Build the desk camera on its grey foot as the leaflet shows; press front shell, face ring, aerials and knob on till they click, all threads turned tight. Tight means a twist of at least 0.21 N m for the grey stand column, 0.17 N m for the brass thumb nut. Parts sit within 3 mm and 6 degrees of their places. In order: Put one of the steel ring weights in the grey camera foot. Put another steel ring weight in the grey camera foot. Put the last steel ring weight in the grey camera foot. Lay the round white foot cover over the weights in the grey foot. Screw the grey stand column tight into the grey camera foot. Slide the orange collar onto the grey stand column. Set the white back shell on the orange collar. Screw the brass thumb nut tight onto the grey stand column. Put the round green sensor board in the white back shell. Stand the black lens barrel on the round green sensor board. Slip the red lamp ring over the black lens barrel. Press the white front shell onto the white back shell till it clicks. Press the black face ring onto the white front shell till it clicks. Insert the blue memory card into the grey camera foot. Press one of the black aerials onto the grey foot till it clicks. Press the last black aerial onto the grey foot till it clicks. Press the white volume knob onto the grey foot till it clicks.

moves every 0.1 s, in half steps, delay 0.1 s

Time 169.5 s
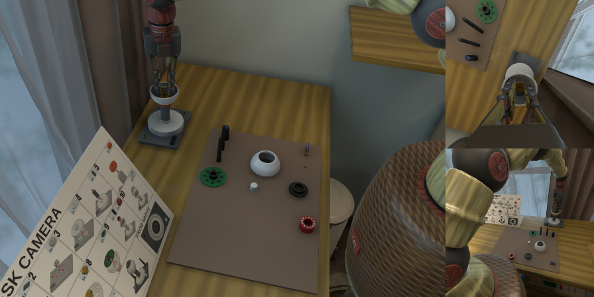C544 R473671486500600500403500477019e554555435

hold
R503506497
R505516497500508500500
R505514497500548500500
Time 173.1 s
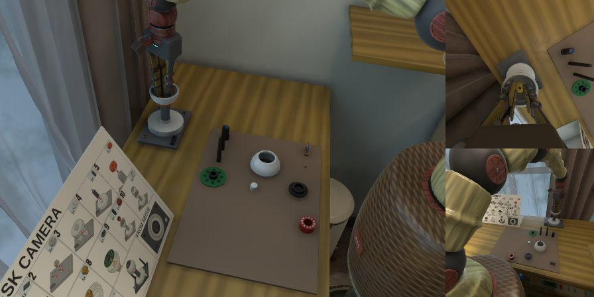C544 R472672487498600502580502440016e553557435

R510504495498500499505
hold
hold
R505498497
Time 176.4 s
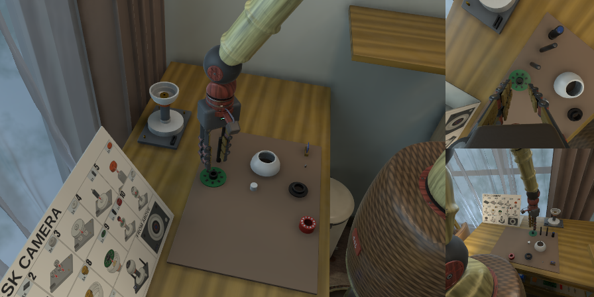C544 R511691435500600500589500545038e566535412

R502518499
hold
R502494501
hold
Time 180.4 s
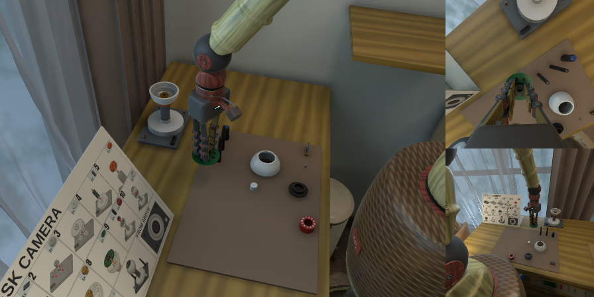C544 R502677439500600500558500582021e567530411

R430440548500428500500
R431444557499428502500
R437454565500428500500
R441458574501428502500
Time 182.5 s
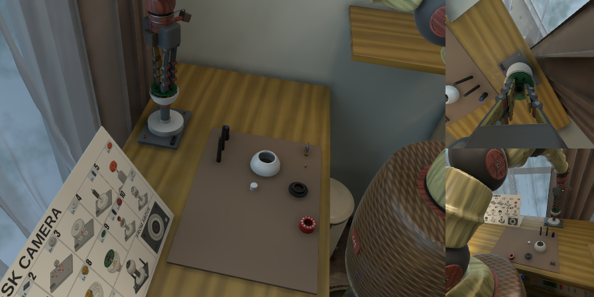C544 R473665486500600500424500565021e555552434

R503494497
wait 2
R503498497
R502500499
R502504499
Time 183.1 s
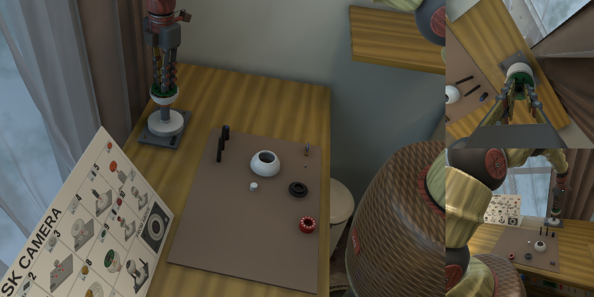C544 R473665485500600500424500565021e555552434

R502506499
R503508497
R503506497
R503506497
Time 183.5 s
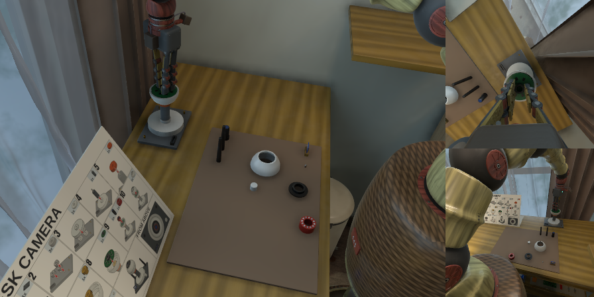C544 R473667486500600500424500565021e555553434

R503508497
R503508497
R503508497
R503506497
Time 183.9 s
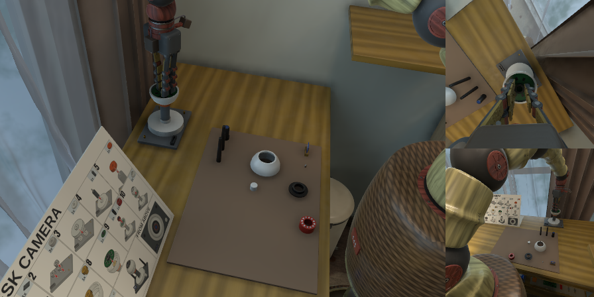C544 R473669486500600500424500565021e554555434

hold
hold
R503498497500500500510
R503496497500500500507
R503494497
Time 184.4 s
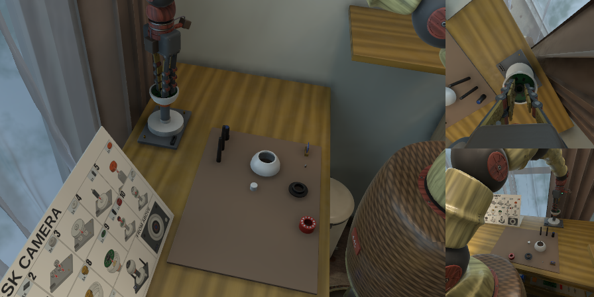C544 R473670486501600500424501565021e554555435

hold
hold
hold
hold
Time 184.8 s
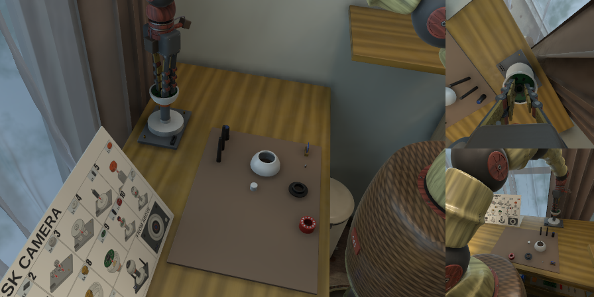C544 R473669486500600500424500565023e554555434

R502496499
hold
hold
hold
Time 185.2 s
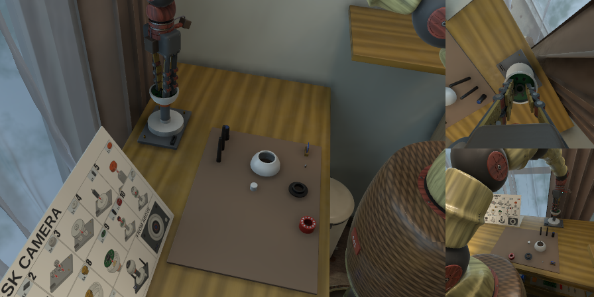C544 R473669486500600500424500565028e554555434

R502476499
R505456497499500502506
R514446494
R532454491
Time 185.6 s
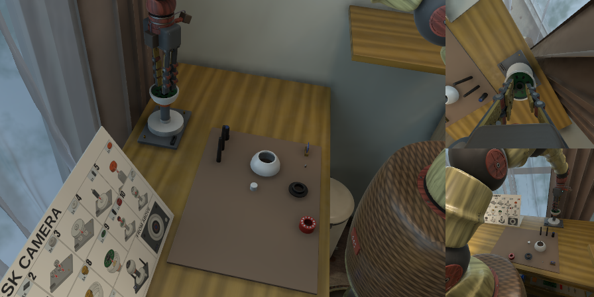C544 R475662485499600500424500565029e556550433

R560470486
R587488481501498498500
R604504478
R607514477
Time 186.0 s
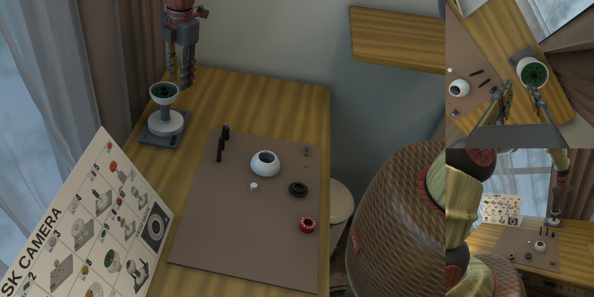C544 R490660482500600500423500564034e566538430

R607528475500498500500
R602538478
R596552478
R582564482499498498500
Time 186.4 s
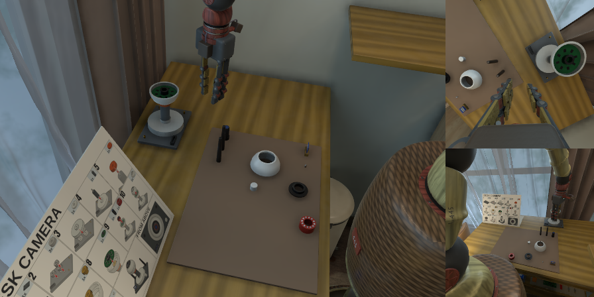C544 R511669477499600500422499563034e576531429

R558574488
R531574492
R514560494
R505540497
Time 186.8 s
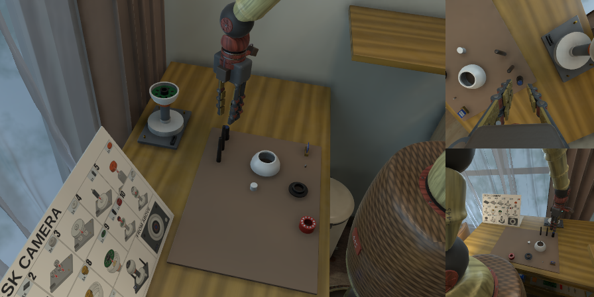C544 R519685476500600499422500562034e574536432

R501516498502500501500
R503502497
hold
hold
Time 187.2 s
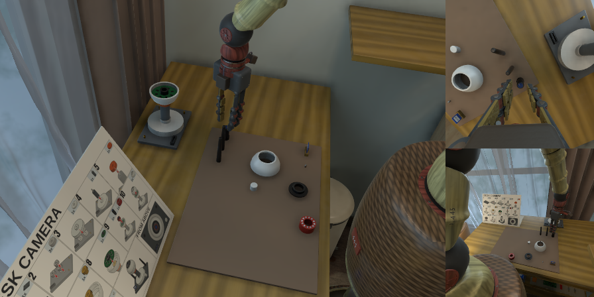C544 R519687475500600500422500562034e574538433

R500508500
R499520502
R500528500
R500528500
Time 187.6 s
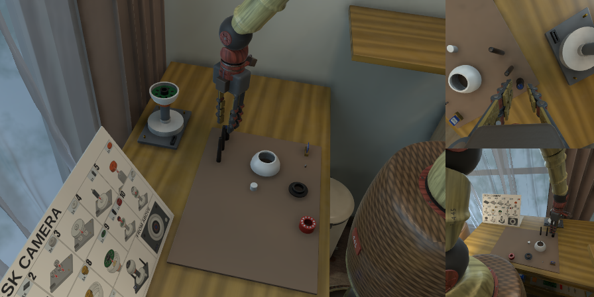C544 R519692476500600500422500562034e572541434

R502524499
R502516499
R503506497
hold
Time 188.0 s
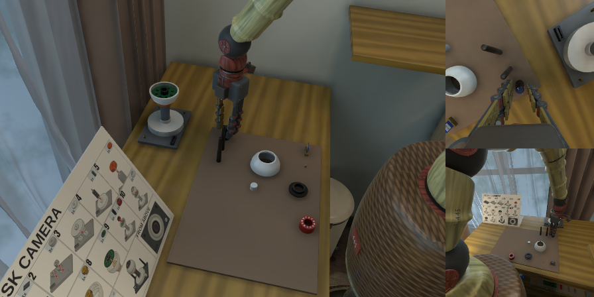C544 R519695476500600500422500562034e571544435

R502496499
R502496499500500500473
hold
hold
hold
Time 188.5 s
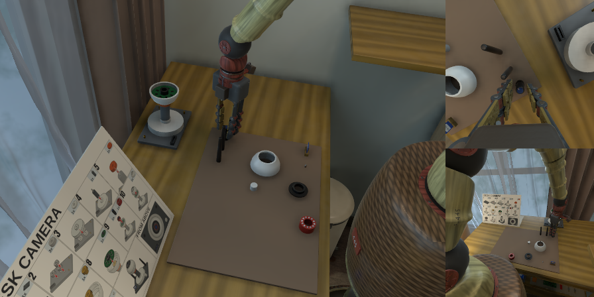C544 R519695476500600500422500563033e571544435

hold
hold
hold
hold
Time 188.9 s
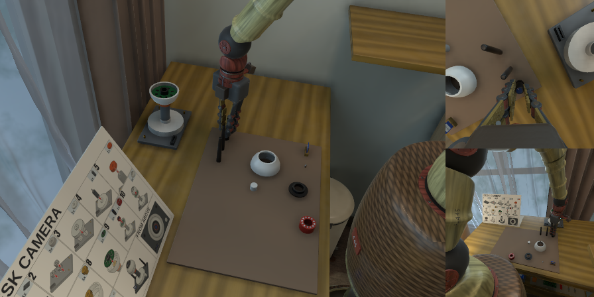C544 R519695476500600500422500563018e571544435

hold
hold
hold
hold
R501478498
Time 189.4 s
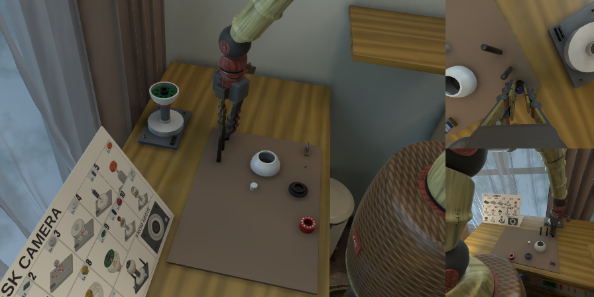C544 R519695476500600500422500563018e571544435

R501454498
R494426500
R485410502
R465402505500502500500
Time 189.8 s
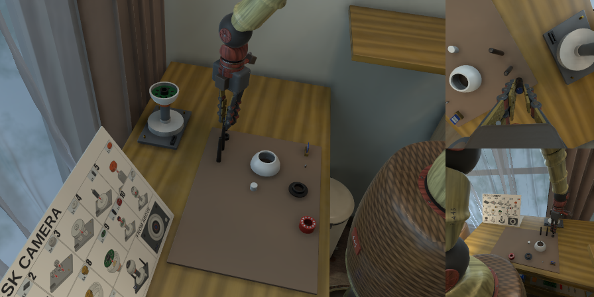C544 R517682476499600500422499563018e574536432

R448404508
R430412513
R421422515498502499500
R412434516
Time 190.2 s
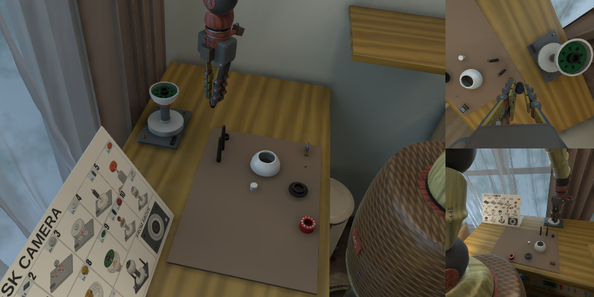C544 R504664479500600500423500564018e572533429

R405442518500502500500
R401454517
R403466518501502502500
R415484515
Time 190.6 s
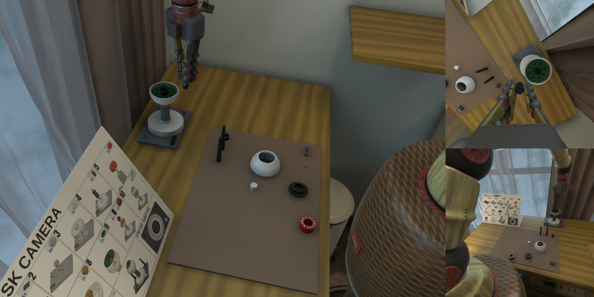C544 R480655484501600500424501565018e563541431

R432500512501502502500
R463516506
R487524500
R501516498
